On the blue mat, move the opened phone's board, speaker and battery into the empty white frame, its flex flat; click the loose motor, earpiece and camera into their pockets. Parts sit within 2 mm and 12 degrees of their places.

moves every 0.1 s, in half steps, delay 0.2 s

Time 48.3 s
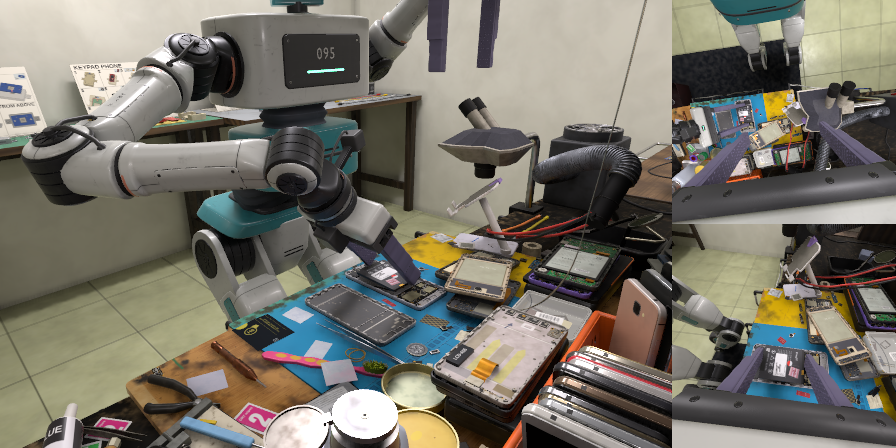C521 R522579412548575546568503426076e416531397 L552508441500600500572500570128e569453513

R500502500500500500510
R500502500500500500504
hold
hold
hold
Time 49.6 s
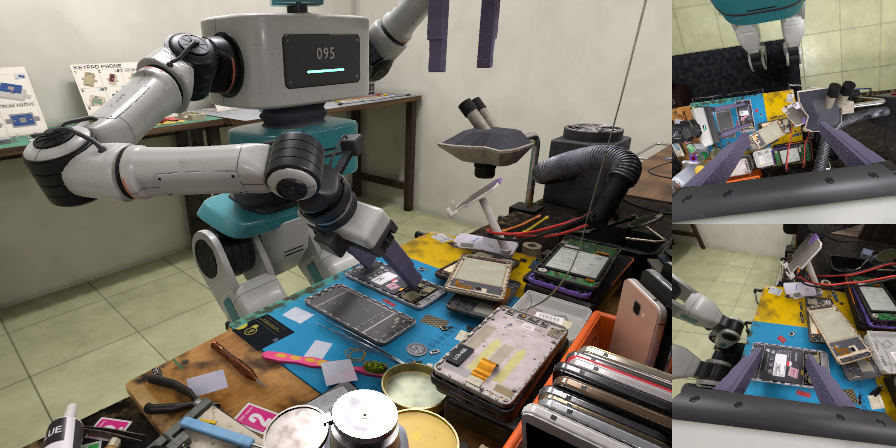C521 R522580411548575546568502427080e416532397 L552508441500600500572500570128e569453513

hold
R500502500
R500504500
R500508500
R500508500
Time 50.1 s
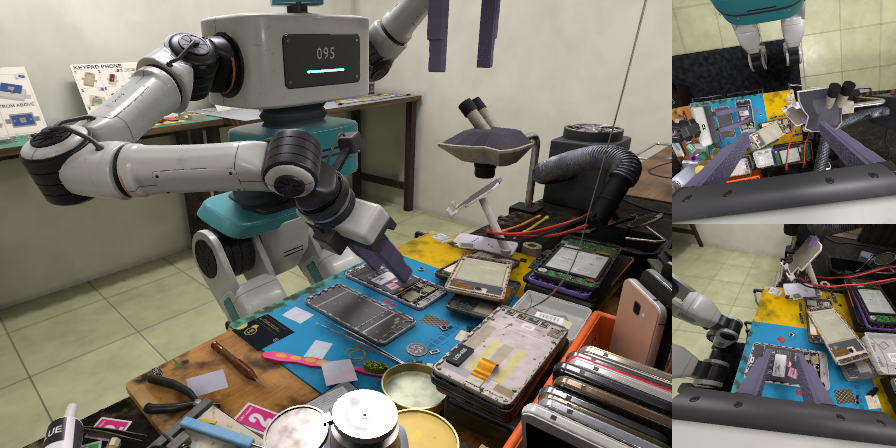C521 R522580411549575545568500426044e415531397 L552508441500600500572500570128e569453513

R500508500
hold
hold
R505502493503502503500
R511496487
R516496482501500503500
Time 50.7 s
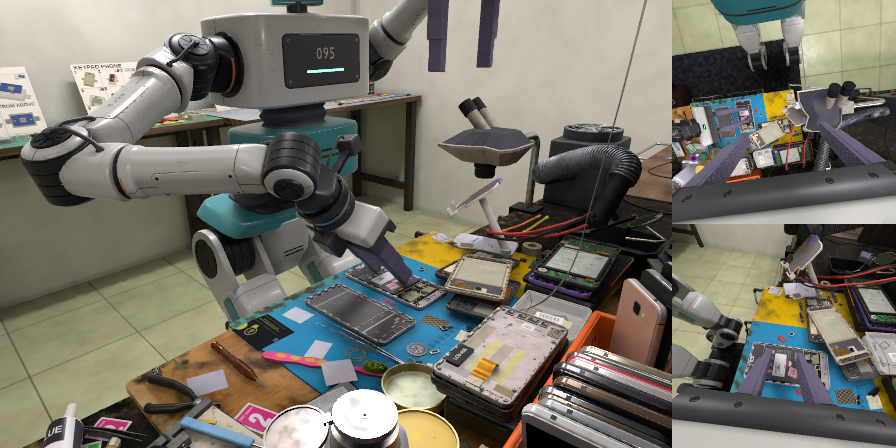C521 R522580411549574546568500427044e415532397 L552508441500600500572500569128e569453513

R515500484
R508504490
R503506499
R493504506
R486502514
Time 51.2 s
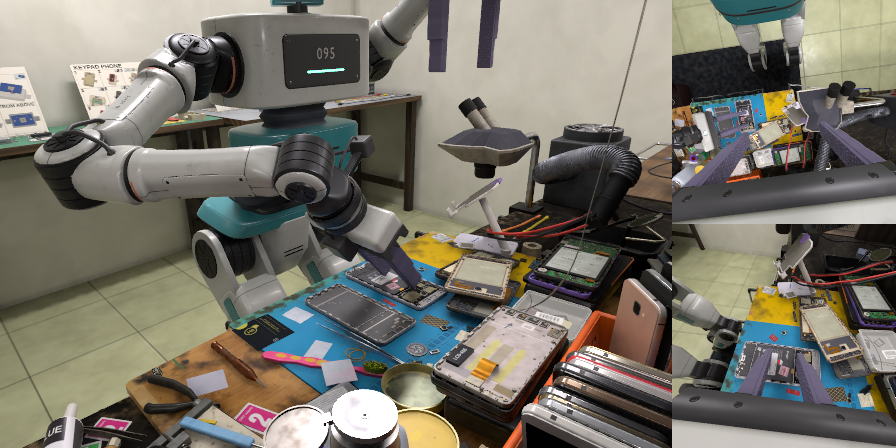C521 R525580408548574547568503426044e420533396 L552508441500600500572500570128e569453513

R485502516
R489502513
R495496507
R499490502
hold
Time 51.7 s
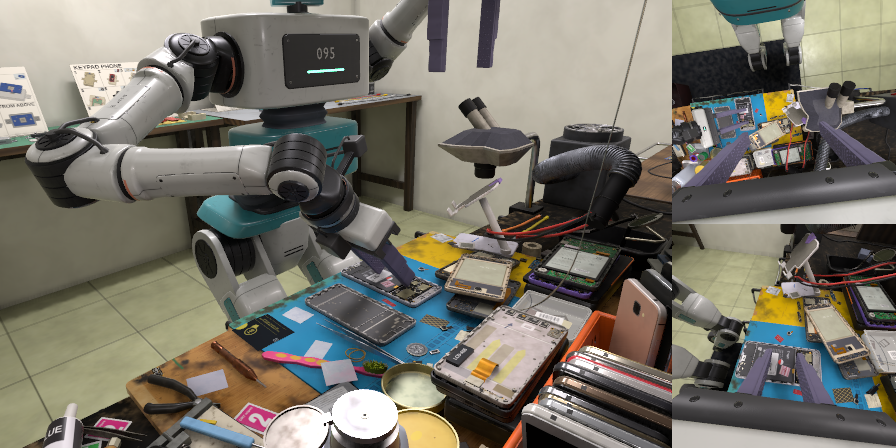C521 R522580410548574546567502426044e417532397 L552508441500600500572500570128e569453513

hold
R500498500
hold
hold
hold
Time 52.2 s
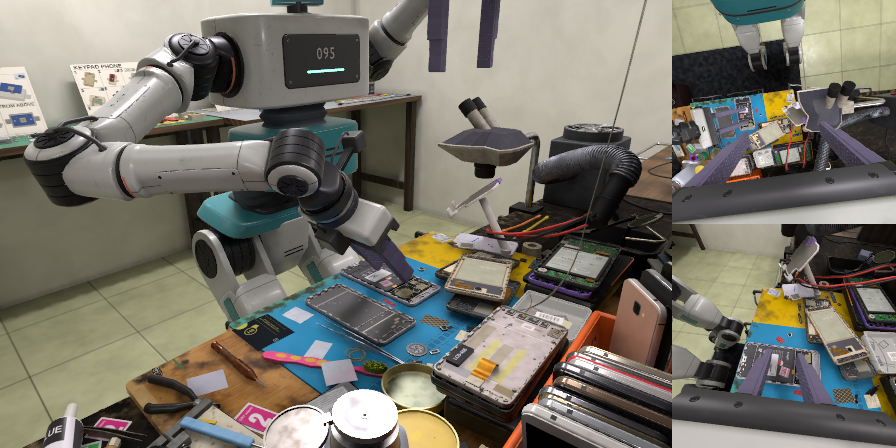C521 R522579411548574546568502426044e417532397 L552508441500600500572500570128e569453513

R504490501493484506472
R507482505486464514500
R513482510476448516500e603480478
R518488514469438518500
R522490515466434515500
R525494514463434511500
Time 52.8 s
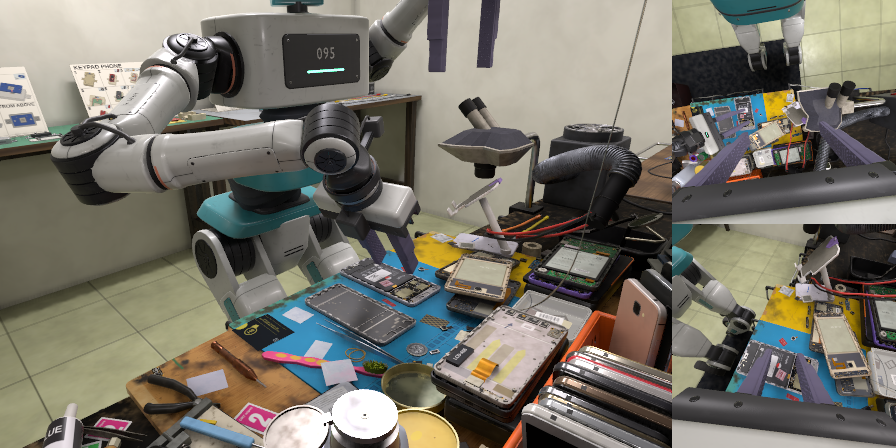C521 R524576412531582548583502444044e430530394 L552508441500600500572500570128e569453513

R527500513461434506500
R527504513463434501500
R525508512463434496500
R523512511462434492500
R522518509467434487500
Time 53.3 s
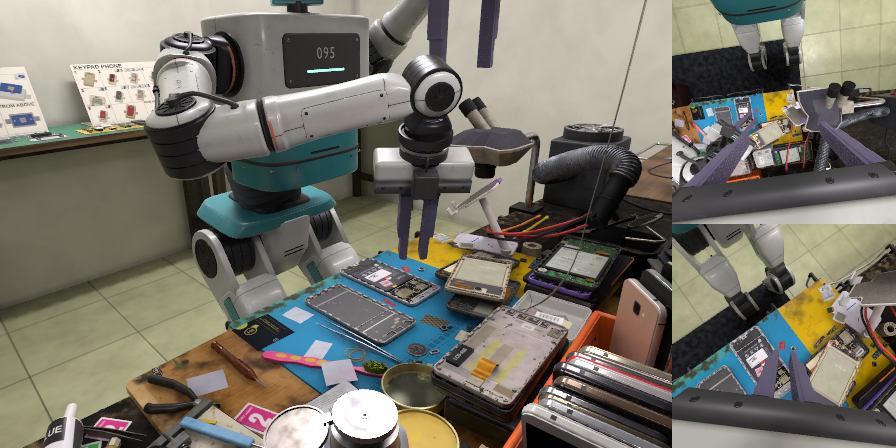C521 R531575416498597525600501503016e458523394 L552508441500600500572500570128e569453513

R517516507475448488500
R507508503488474493500
hold
hold
hold
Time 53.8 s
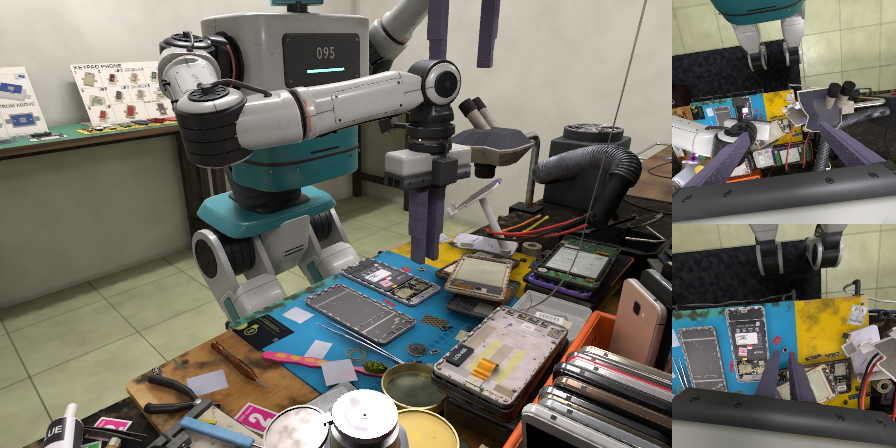C521 R535578418500600498586501551016e464520396 L552508441500600500572500570128e569453513

L503478529
L504454560
L506444573
L506446571
L505448569
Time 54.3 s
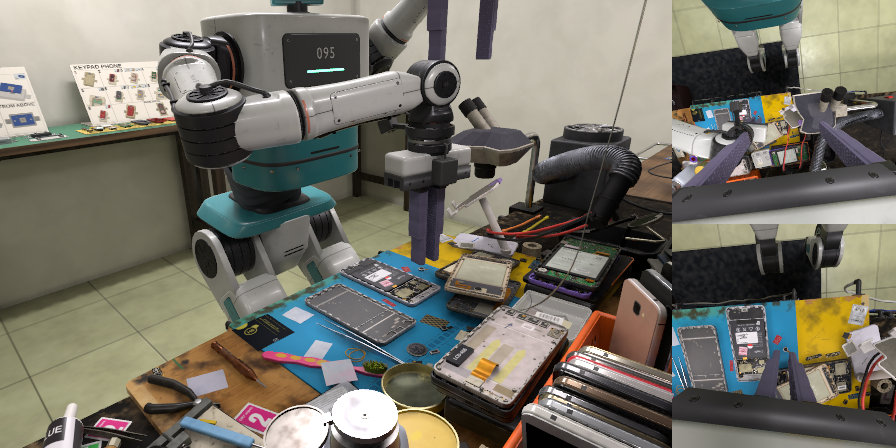C521 R535578417500600498586500550016e464520396 L552503447500600500572500570128e571451519

L505450564e501482552
L503470542
L500490515
hold
hold
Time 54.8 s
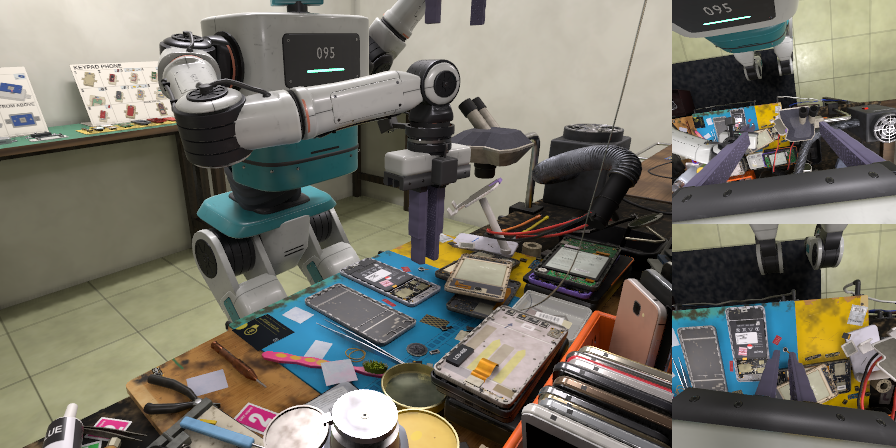C521 R535578418500600498586500550016e464520396 L554490464500600499572501570128e573447533

R502506501495488496500
R504514500490478492500
R504518500488476491500
R504516500490478492500
R504508501493488495500
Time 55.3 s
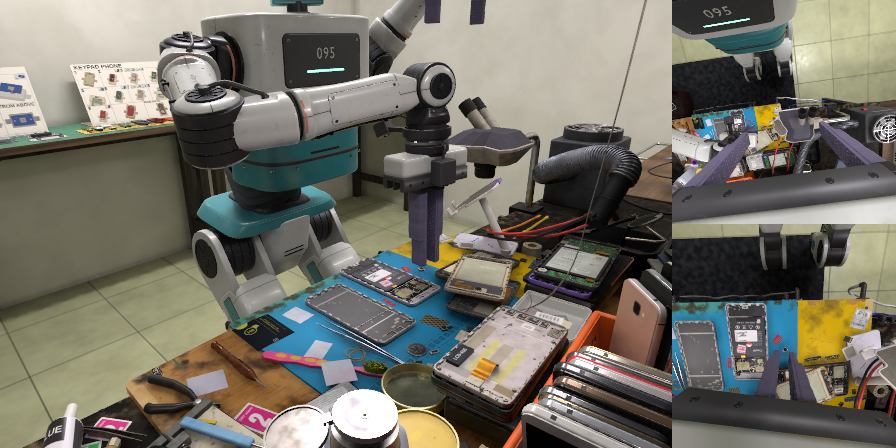C521 R536580417504600495582500557016e463521395 L554490464500600500572500570128e573447533

R500502500
hold
hold
R500504500501502498500
R500510500503506499500
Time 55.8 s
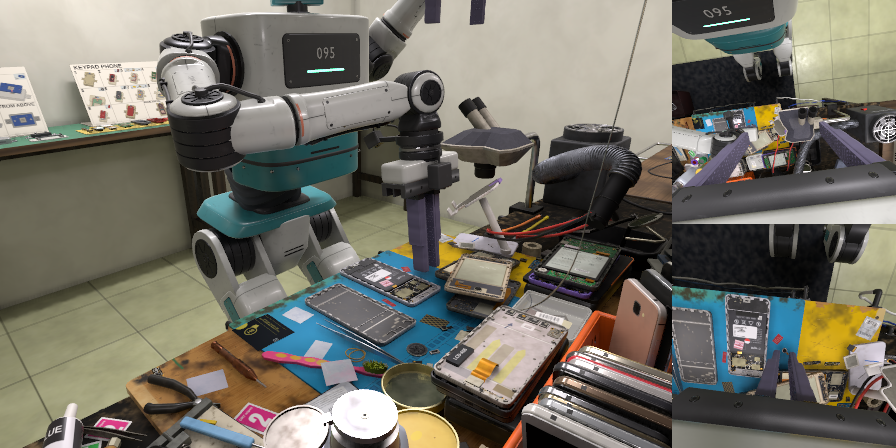C521 R536582417508599490576500565016e462521395 L554490464500600500572500570128e573447533

R500510500
R500506500500502500500
hold
hold
R500502500500500500492
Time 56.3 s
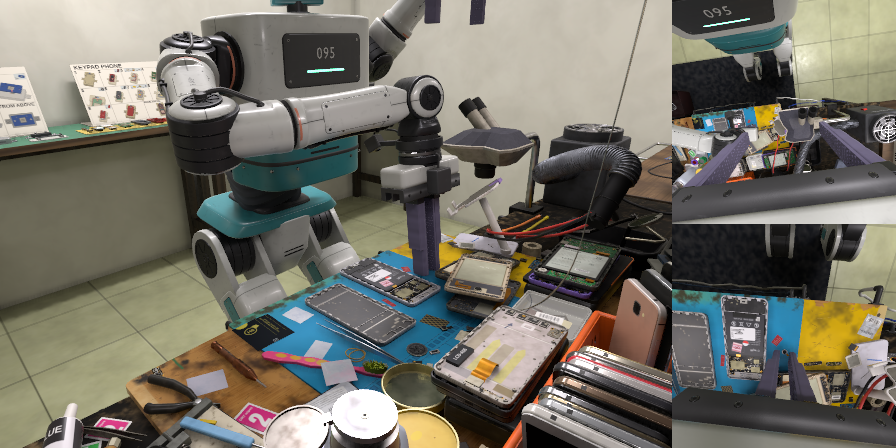C521 R537583417508599491578499563016e462522395 L554490464500600500572500570128e573447533

hold
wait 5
R500502500
R500498500
R500492500
R500486500
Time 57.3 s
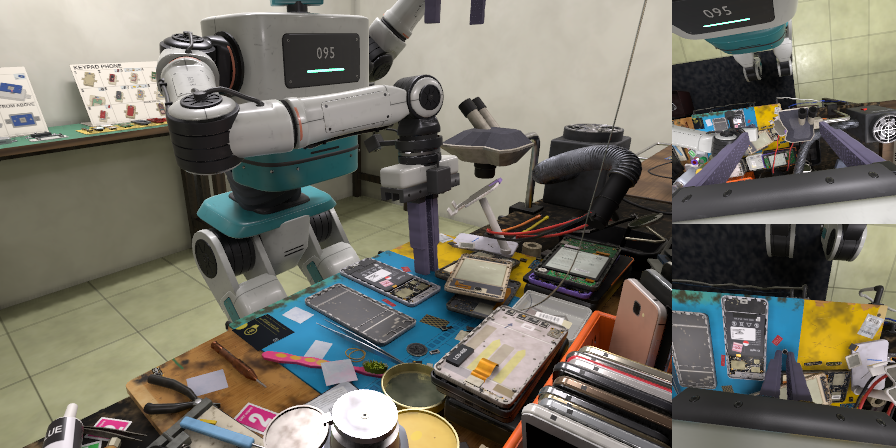C521 R536583417508599491578499563009e462522395 L554490464500600500572500570128e573447533

hold
hold
hold
R501492498500518500500
R499484497500540500500
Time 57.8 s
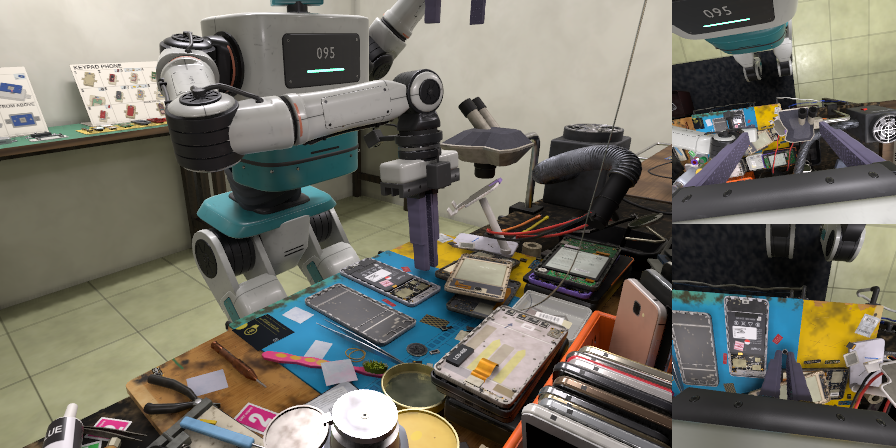C521 R536581417508599491578499563009e462521395 L554490464500600500572500570128e573447533

R498482495500558500500
R495486491500568500500
R492488488502572501500
R491492486502574501500e509482499
R490496481499576502500e505480498
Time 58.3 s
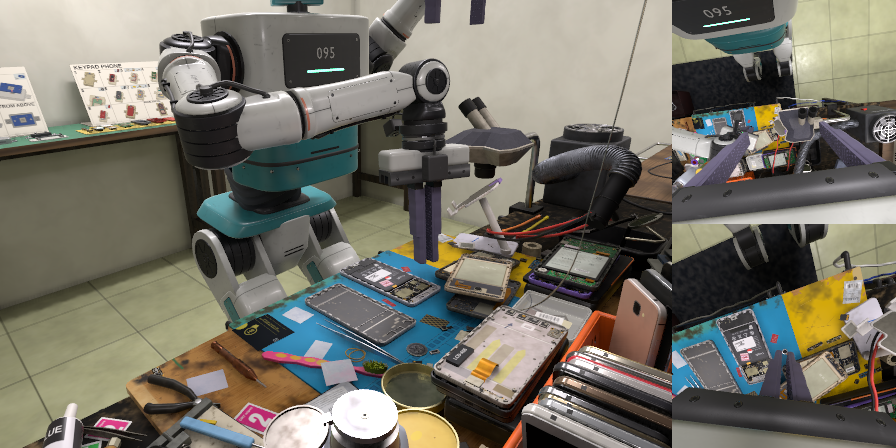C521 R535578416503599488598499521009e464521396 L554490464500600500572500570128e573447533

R489496479499574502500e503478497
R489498479500574500500e497482497
R489500474500574500500e497488497
R489504474500574500500e496502499
R491506475500574500500
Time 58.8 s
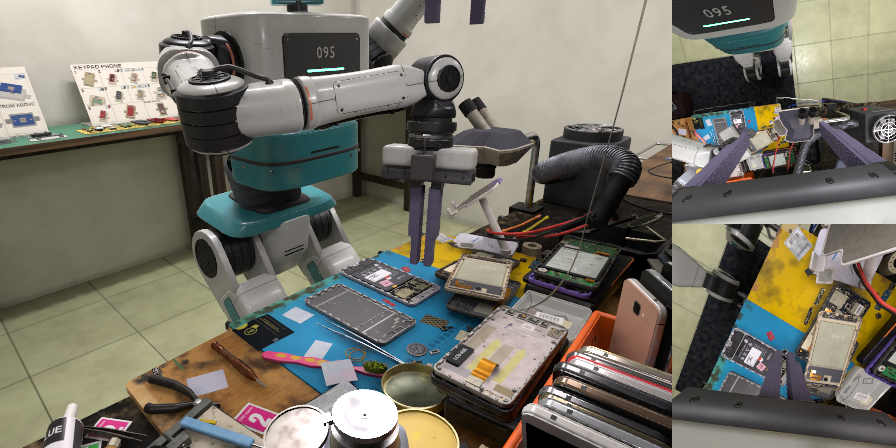C521 R533577411494599490588500452009e465516395 L554490464500600500572500569128e573446533

R494506476500574500500
R497510480500574500500
R501510481498574499500
R504512484498572499500
R509514488500560500500
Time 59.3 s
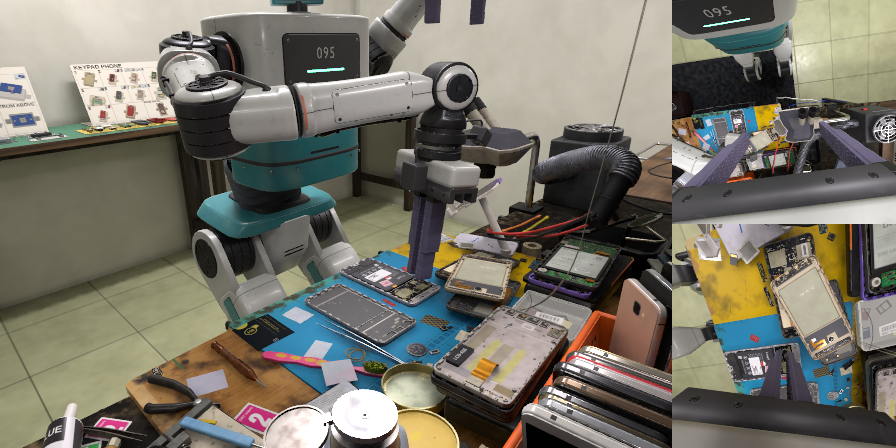C521 R531579404489599496536501407009e464518395 L554490464500600500572500570128e573447533

R513514494500542500500
R510508497500522500500
hold
hold
hold
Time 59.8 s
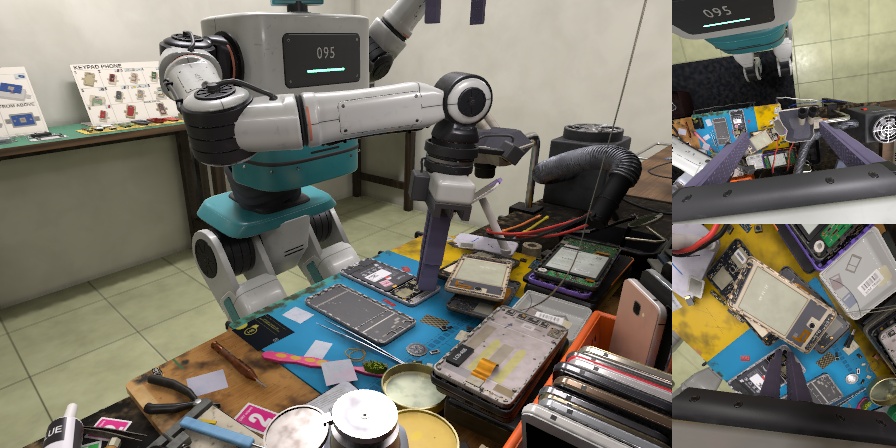C521 R533581402488599501496501400009e466520396 L554490464500600500572500570128e573447533

R501500498498500499500
R501500498498502499500
hold
hold
R502500501500500500506
hold
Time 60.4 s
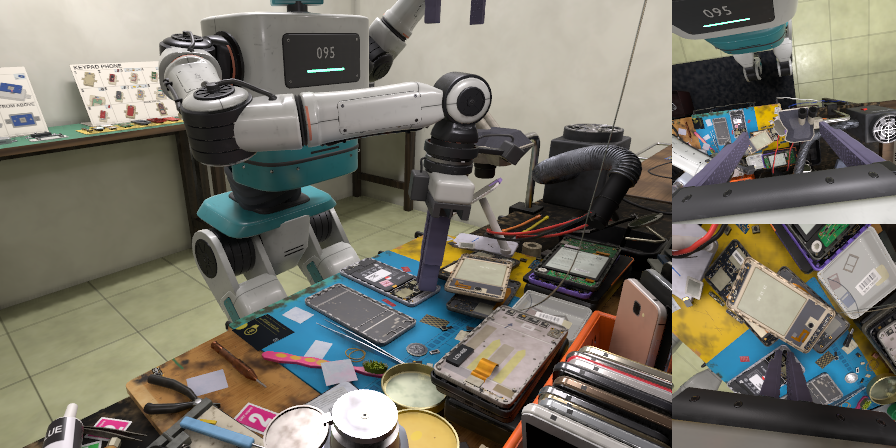C521 R533581402488599500495500400009e466520396 L554490464500600500572500570128e573447533

R500500500
hold
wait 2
R500498500
hold
hold
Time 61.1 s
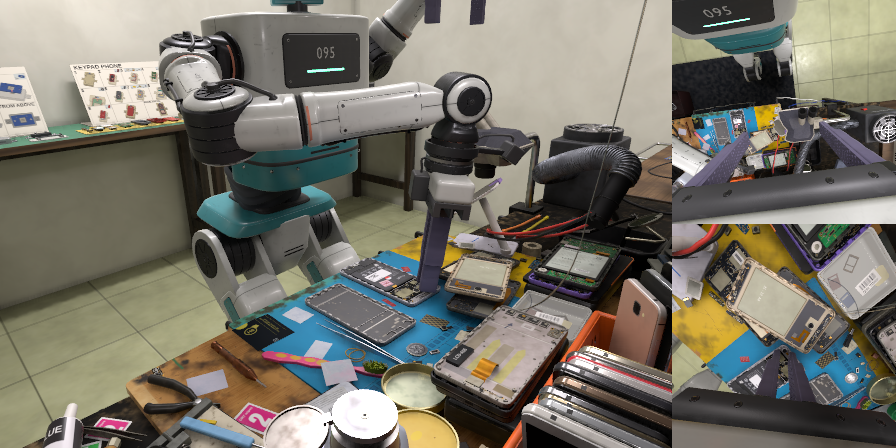C521 R533581402488599500495500400015e466520396 L554490464500600500572500570128e573447533

hold
R500496515513500501500
R500496528526500500500
R500502522520500499500
R500508506
R499508502
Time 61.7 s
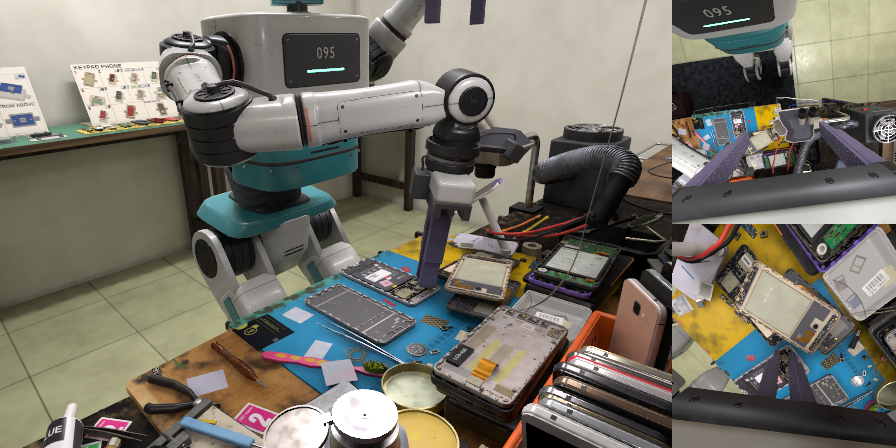C521 R533581405488599510495509401015e466521396 L554490464500600500572500570128e573447533

R500510500
hold
hold
hold
R500498500
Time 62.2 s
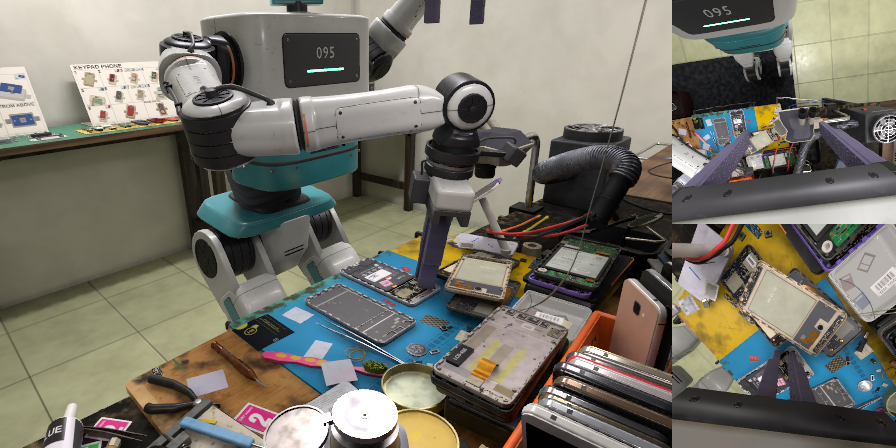C521 R533582406489599512495512401015e466521397 L554490464500600500572500569128e573447533

R500488500500500500497
R500468496499496497500
R500454489498494493500e489472489
R500452478497492490500e480462486
R499458470497490490500e475464486
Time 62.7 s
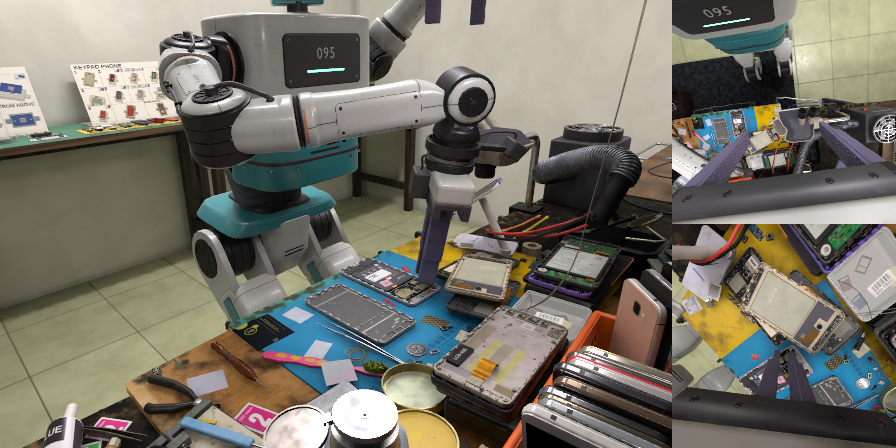C521 R533578405489599512496511401015e466520396 L554490464500600500572500570128e573447533

R498464461498490488500
R499472454498490488500
R499478448496488488500
R499484444496488488500
R498492439499490487500
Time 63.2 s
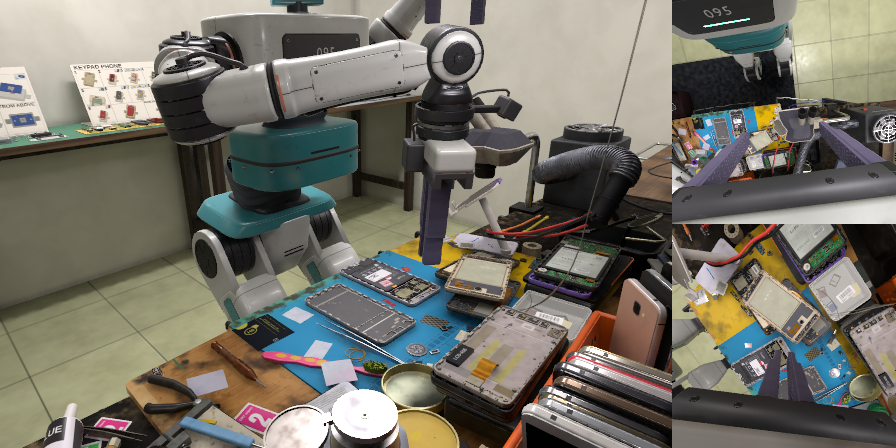C521 R533568396498600509506509401012e460512393 L554490464500600500572500570128e573447533

R498498439499490487500
R498506441497488486500
R497512443497488486500
R498520445498490488500
R498526450498490488500
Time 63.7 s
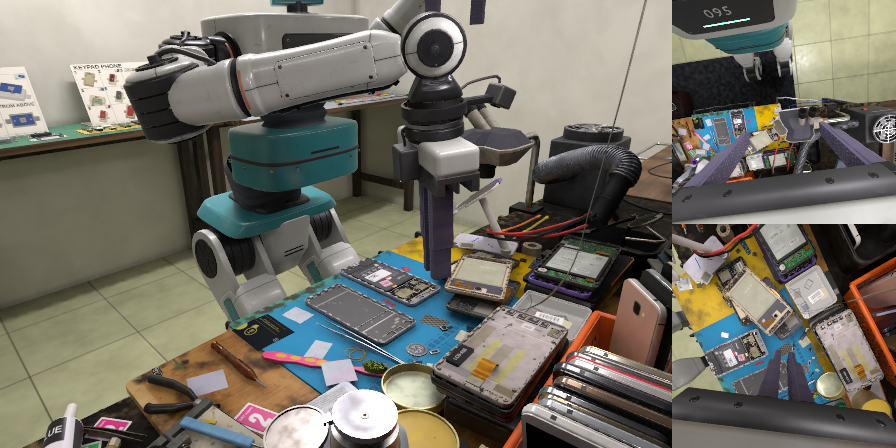C521 R532566380510599507518505402012e453512391 L554490464500600500572500570128e573447533

R498536456499488487500
R497542464499488487500
R499550476500490489500
R500552485499494491500
R500534494
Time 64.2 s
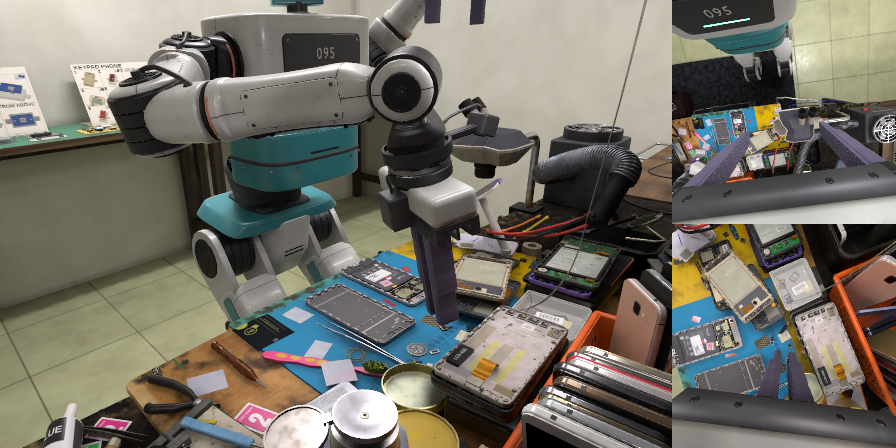C521 R531574368521598508529502404012e448516391 L554490464500600500572500570128e573447533

hold
hold
R500500500
hold
R500506500500498500500
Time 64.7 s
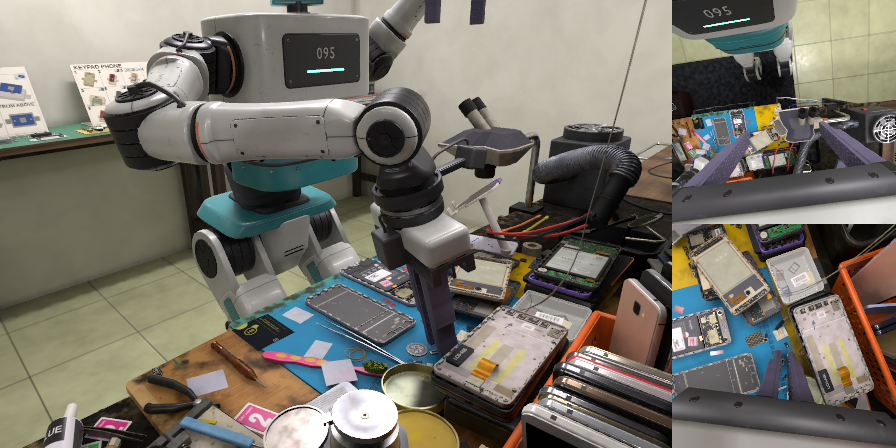C521 R531581366524597508532500405012e446520391 L554490464500600500572500570128e573447533

R499510502
R499510502
R500506500
R500504500
R500504500500500500495
R500502500
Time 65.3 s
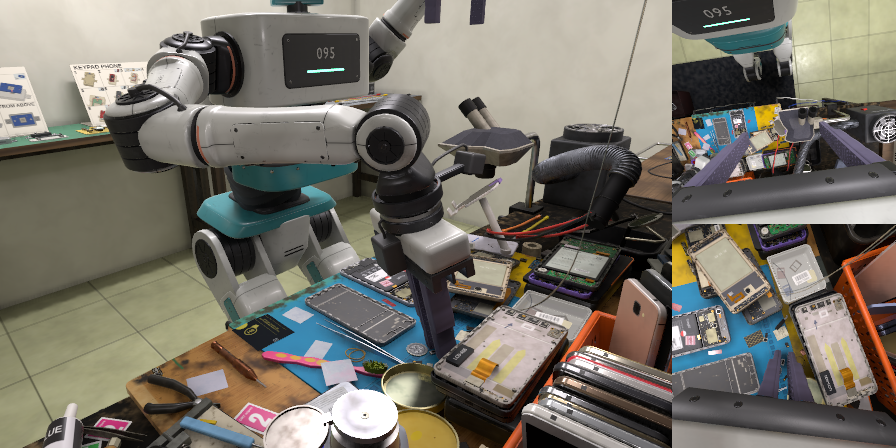C521 R531583366524597508533500405012e446520391 L554490464500600500572500570128e573447533

hold
hold
R499502502502500501497
hold
hold
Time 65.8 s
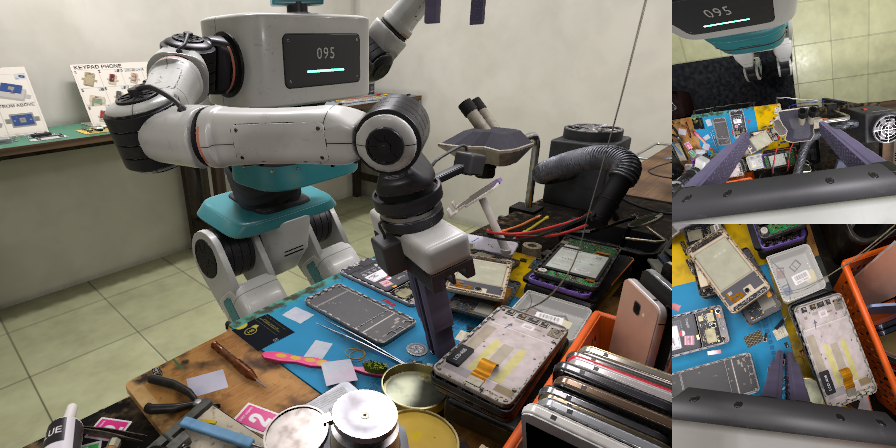C521 R531583366524597508533500405005e446520391 L554490464500600500572500570128e573447533

R499500502500500500508
R499498502
R499492502
R499486502
hold
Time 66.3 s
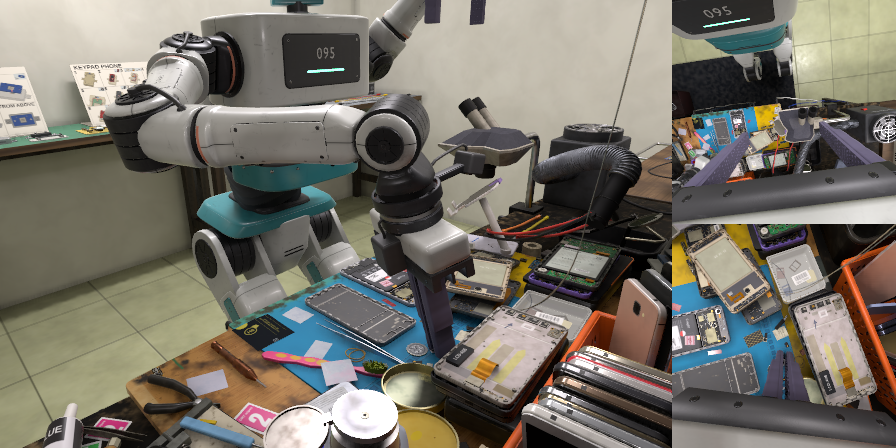C521 R531583366524597508533500405005e446520391 L554490464500600500572500570128e573447533

hold
hold
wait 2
R502474505500496500500
R501452513500492500500
R502448522500488500500
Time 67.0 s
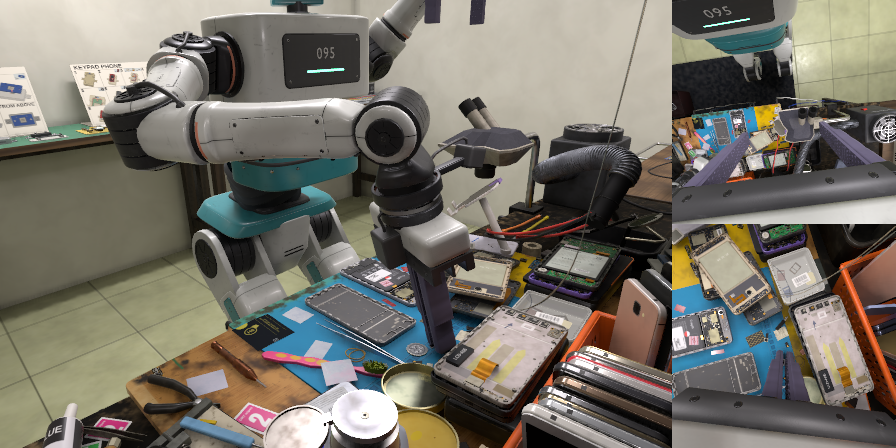C521 R531581366524597508533500405006e446519391 L554490464500600500572500570128e573447533

R500458532502486501500
R503466542502486501500
R503472546500484500500
R505480552500484500500
R504488555500484500500
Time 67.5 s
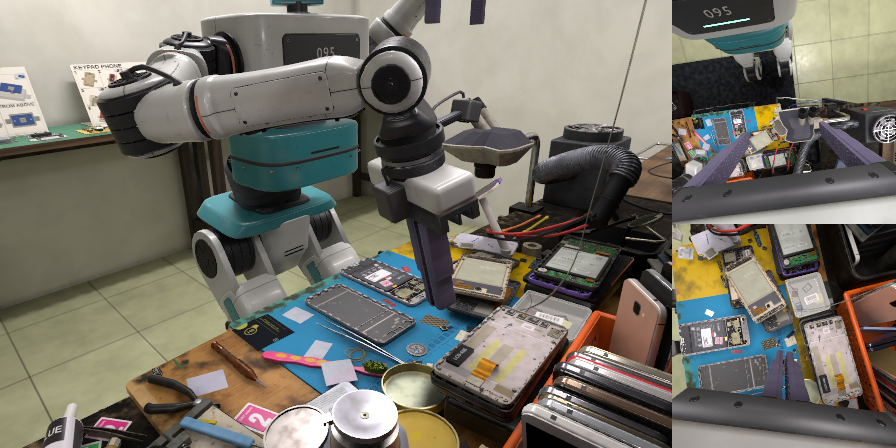C521 R532569373523597511542500409006e446515390 L554490464500600500572500570128e573447533

R505498558502484501500
R506506556502486501500
R505516553502486501500
R504522549500484500500
R502532544500484500500
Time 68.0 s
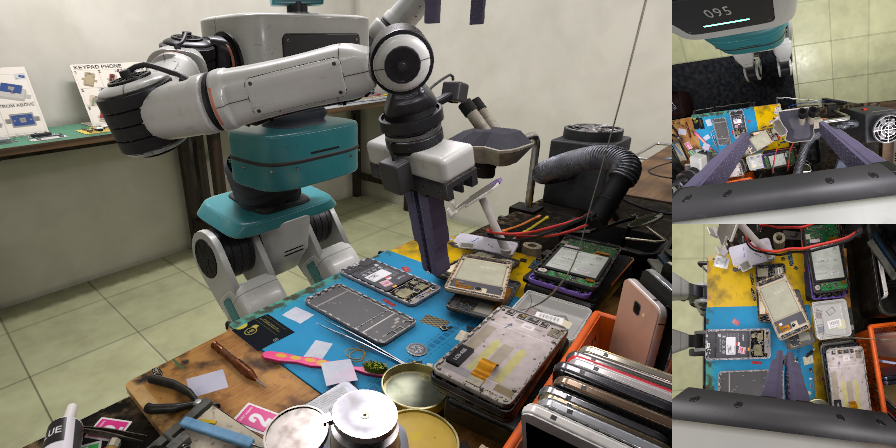C521 R533567388521597514555500417006e446515390 L554490464500600500572500570128e573447533

R502540538500486500500
R502550527502488501500
R502552516502490501500
R502534507501496498500
hold
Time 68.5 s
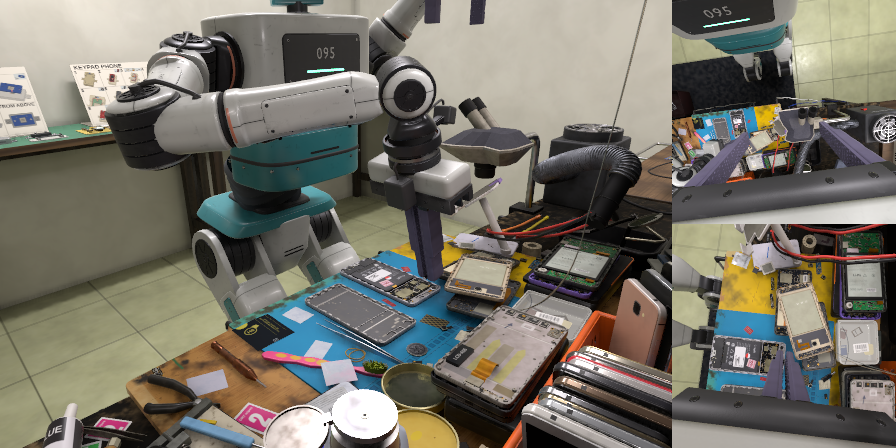C521 R534577399519597517566500425006e447520391 L554490464500600500572500570128e573447533

hold
hold
R498502499
R498504499
hold
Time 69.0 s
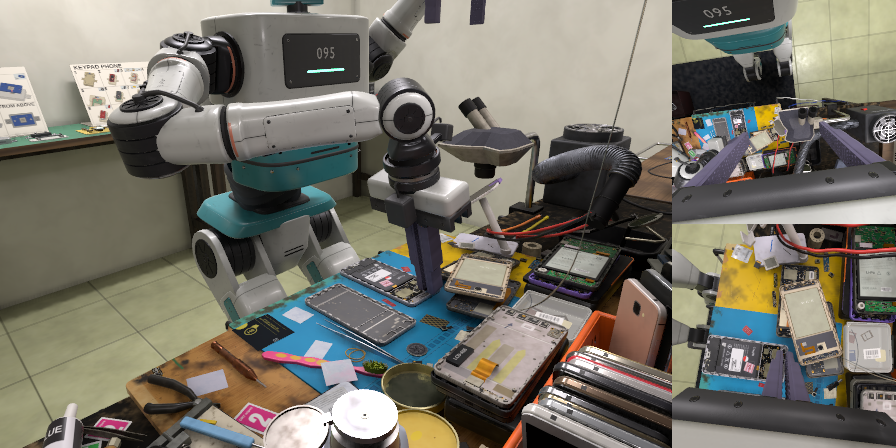C521 R534581400519597518567500426006e446522392 L554490464500600500572500570128e573447533

hold
hold
R500500500500500500510
R500500500500500500506
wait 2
R500498500
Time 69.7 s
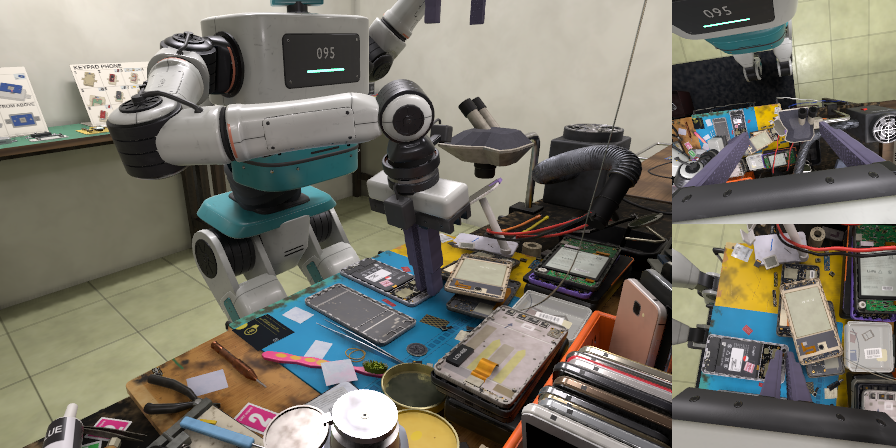C521 R534581400519597518567500426016e446522392 L554490464500600500572500570128e573447533

R500496500
hold
hold
hold
R493498512509500510500
R487498521517500517500
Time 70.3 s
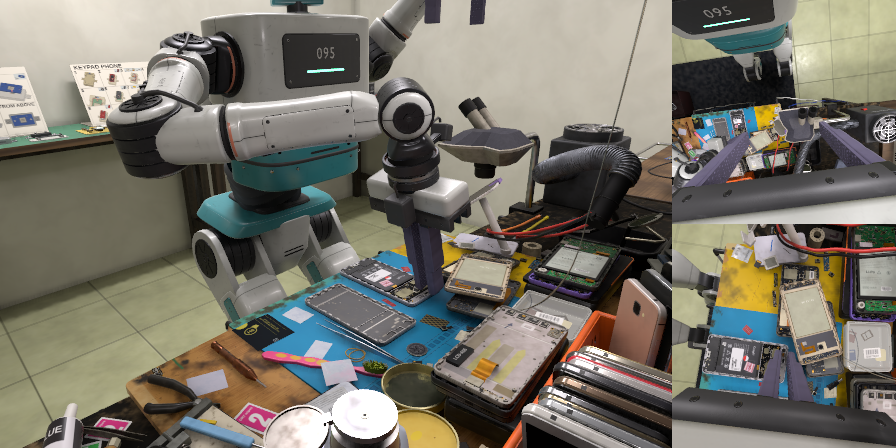C521 R534581400519597518567500426012e446522392 L554490464500600500572500570128e573447533

R492502516512500513500
R498506506505500504500
R500508500
R498508499
R498508499
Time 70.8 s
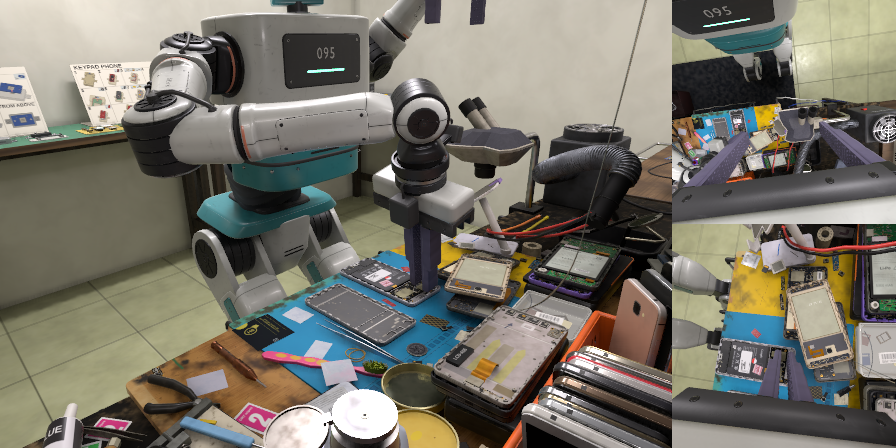C521 R532581403511596526567512427012e450522392 L554490464500600500572500570128e573447533

hold
hold
R498498499
R499488497499502502503
R500480489494506504500
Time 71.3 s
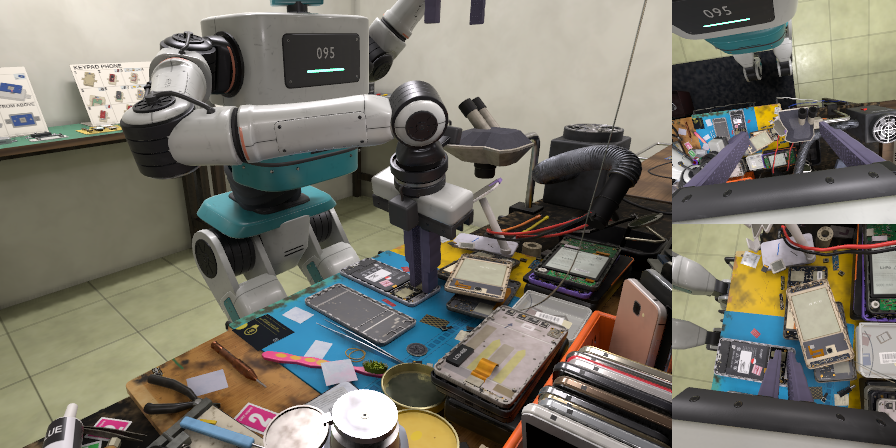C521 R532581403512596526567512427012e450522392 L554490464500600500572500570128e573447533

R503480477489512506500
R500486461485518511500
R500488446481524514500
R500492435478526517500
R499498431478526517500
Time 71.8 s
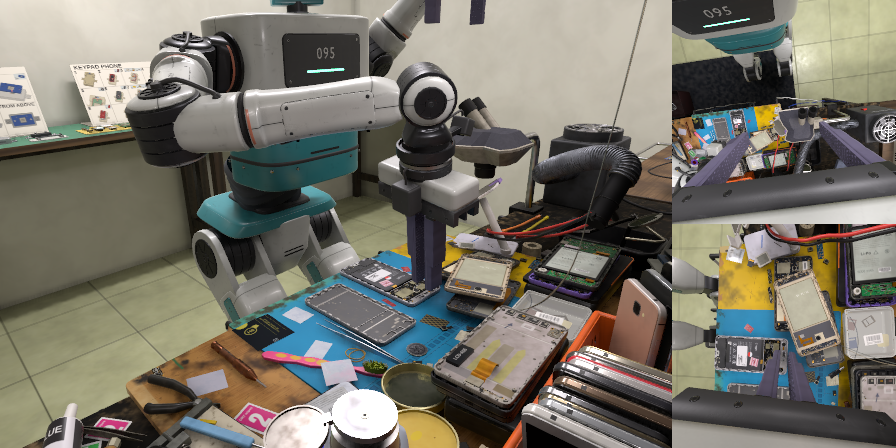C521 R532577396507598516558509419014e452519392 L554490464500600500572500570128e573447533

R500506434480526518500
R500514440482526519500
R501520455485520516500
R499526470489514511500
R500518485493508506500
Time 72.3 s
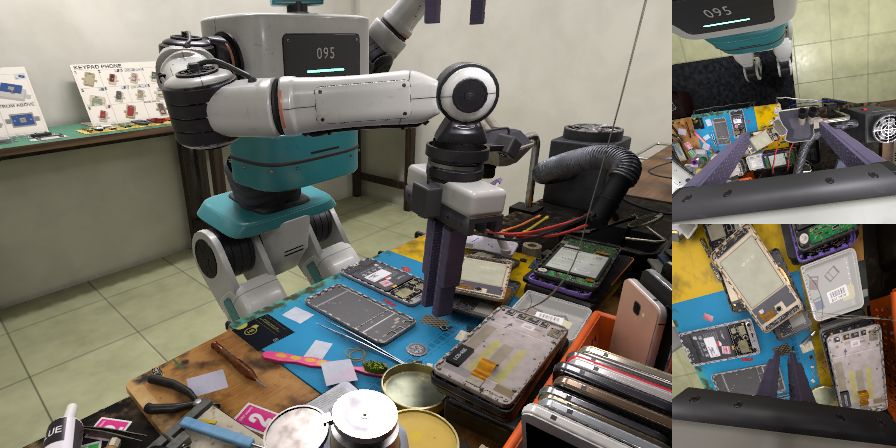C521 R532579379492600499535502406014e463514394 L554490464500600500572500570128e573447533

hold
R500500500
hold
R500502500
R500506500501496498500
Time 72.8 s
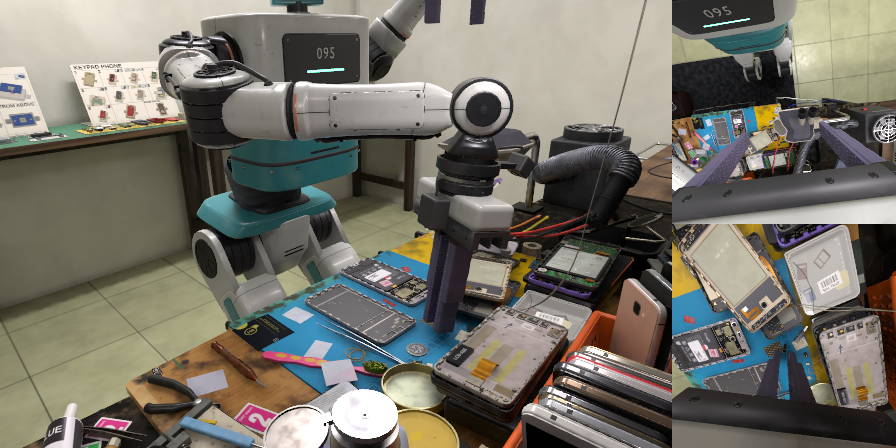C521 R532581376488599496530500405014e467515396 L554490464500600500572500570128e573447533

R498512499503494499500
R498510499
R500508500
hold
R502504501500500500493
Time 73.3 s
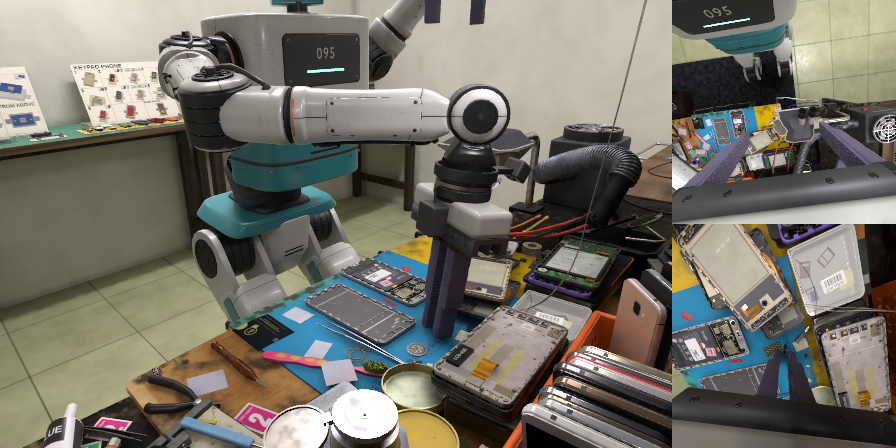C521 R531583376488599496533500406014e466516395 L554490464500600500572500570128e573447533

hold
hold
hold
R501504498
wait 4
R501502498
R501496498
R501490498
R500488500
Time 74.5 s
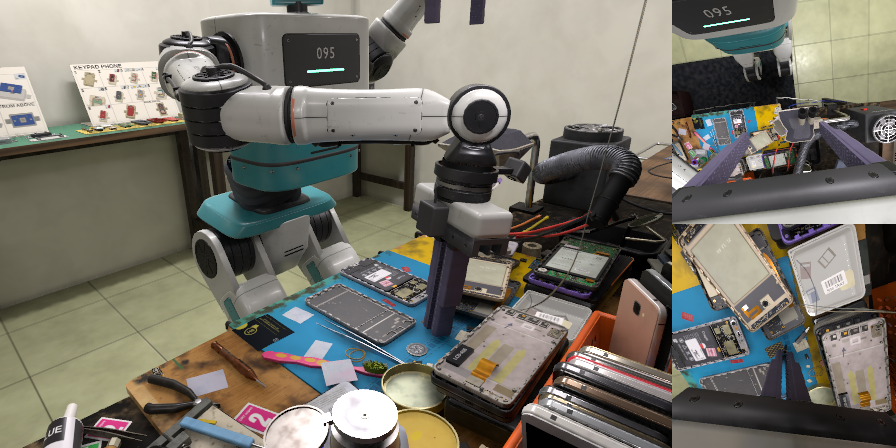C521 R532583376488599497533501406007e466516395 L554490464500600500572500570128e573447533

hold
hold
hold
R500492500500520500500
R501486503500542500500
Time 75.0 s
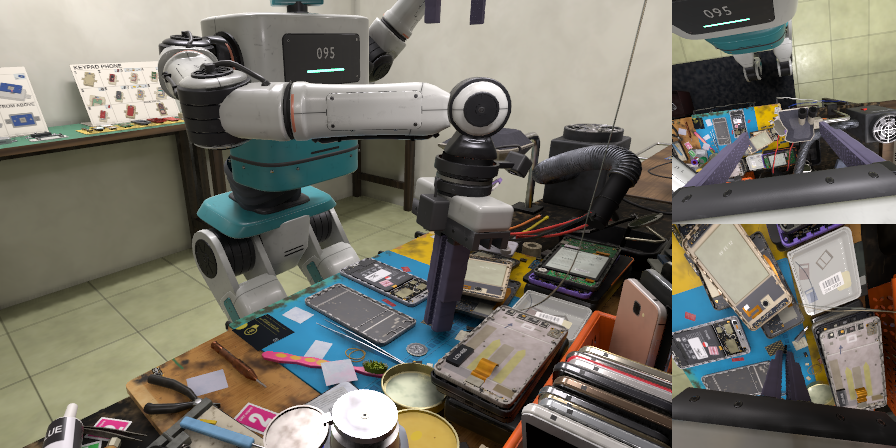C521 R532581376488599496533500406007e466515395 L554490464500600500572500570128e573447533

R500484504500560500500
R499486508500574500500
R497488512500578500500
R498492516500578500500
R496494520500580500500
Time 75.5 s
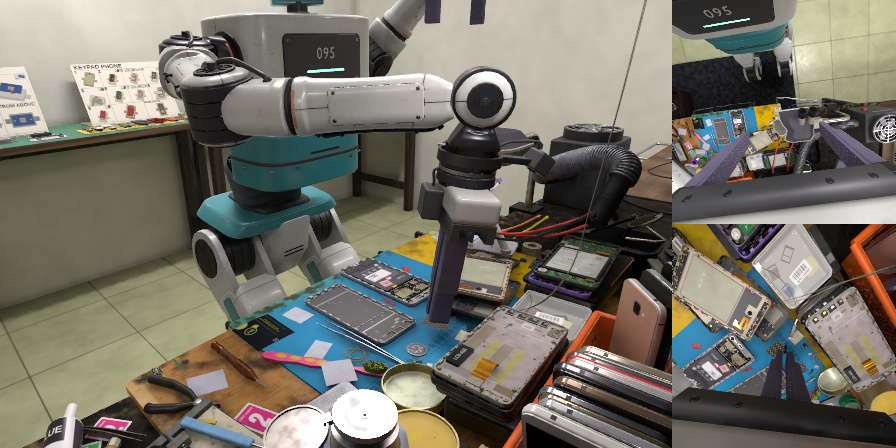C521 R532578377488599502491500400007e467514396 L554490464500600500572500570128e573447533

R495496524500580500500
R494498526500580500500
R493500528500580500500
R495500528502580501500
R495502530502580501500
